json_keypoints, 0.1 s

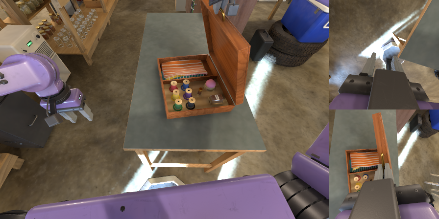R 633 -255 383, 58 -28 -77, 1 -94 35, 8. L 389 255 162, 0 0 -100, 2 -100 0, 46. Base. Camera 119 -8 583, 53 -7 -84, -12 -99 0
{"right": {"points": [563.7, -221.8, 475.0, 633.0, -241.8, 378.1, 633.5, -267.8, 387.8]}, "left": {"points": [389.3, 255.3, 282.1, 389.9, 222.2, 162.1, 388.6, 288.1, 162.1]}, "base": [0.0, 0.0, 0.000]}

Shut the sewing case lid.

{"right": {"points": [563.2, -214.0, 472.3, 633.1, -235.9, 376.3, 633.4, -259.4, 385.2]}, "left": {"points": [389.3, 254.9, 282.2, 390.0, 221.8, 162.3, 388.6, 287.8, 162.2]}, "base": [0.2, 0.0, 0.000]}
